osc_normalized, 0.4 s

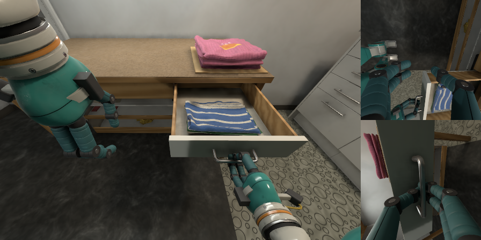R 356 -161 714, 92 -1 -40, -40 0 -92, 0, tips 0 -1 143, 12 3 144, -12 2 145. L 336 142 854, 15 0 -99, 99 0 15, 40, tips 0 29 145, 12 -28 146, -12 -28 146. Base. Head 0 46. Camera 189 0 1044, 70 0 -72, 0 -100 0

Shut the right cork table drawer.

[0.135, 0.000, -0.003, -0.007, -0.020, 0.005, 1.00, 0.000, 0.000, 0.000, 0.000, 0.000, 0.000, 0.000, 0.000, 0.000, 0.000, 0.000, 0.000, 0.000, 0.000, 0.000, 0.35, 0.000, 0.000, 0.000, 0.000, 0.000, 0.000, 0.000, 0.000, 0.000, 0.000, 0.000, 0.000, 0.000, 0.000]
